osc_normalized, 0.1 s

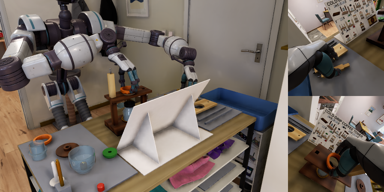R 680 40 208, 2 2 -100, 100 -1 2, 72, tips 21 11 153, 30 104 154, 6 103 154. L 723 420 76, -8 -24 -97, -95 32 0, 36, tips 21 -30 153, 33 -86 154, 9 -86 154. Base. Camera 1548 -568 588, -72 58 -38, 64 77 -3

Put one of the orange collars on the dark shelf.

[-0.002, 0.002, -0.009, -0.001, 0.005, 0.000, 0.04, 0.000, 0.000, 0.000, 0.000, 0.000, 0.000, 0.000, 0.000, 0.000, 0.000, 0.000, 0.000, 0.000, 0.000, 0.000, 0.40, 0.000, 0.000, 0.000, 0.000, 0.000, 0.000, 0.000, 0.000, 0.000, 0.000, 0.000, 0.000]
